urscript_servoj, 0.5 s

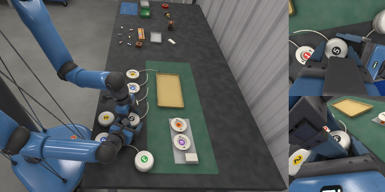R joints -2 9 87 63 -77 103, 547 -2 17, 23 88 -41, 97 -26 0, 86. L joints -26 18 100 -5 -99 13, 554 1 37, 33 -7 -94, -21 -98 0, 73. Torso joints 651. Camera 616 -447 729, -3 65 -76, 99 14 8
servoj([-0.0417, 0.1622, 1.5200, 1.1056, -1.3451, 1.8033]) # right
rq_move(21) # right
servoj([-0.4616, 0.3189, 1.7452, -0.0856, -1.7271, 0.2260]) # left
rq_move(56) # left
set_torso([0.651])

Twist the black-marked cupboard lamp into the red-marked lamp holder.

servoj([-0.0319, 0.1571, 1.5700, 1.0998, -1.3746, 1.8390]) # right
rq_move(18) # right
servoj([-0.4609, 0.3291, 1.7704, -0.0858, -1.7622, 0.2218]) # left
rq_move(83) # left
